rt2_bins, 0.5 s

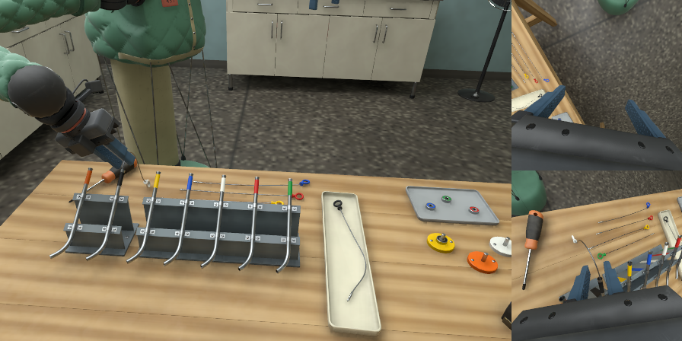R 722 -696 138, 19 52 -83, 83 36 42, 26. L 813 -66 384, 0 0 -100, 0 100 0, 110. Camera 1365 -1078 568, -51 67 -54, 79 62 2

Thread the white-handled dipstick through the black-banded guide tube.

0 117 147 126 42 122 146 195 128 128 128 128 128 128 0
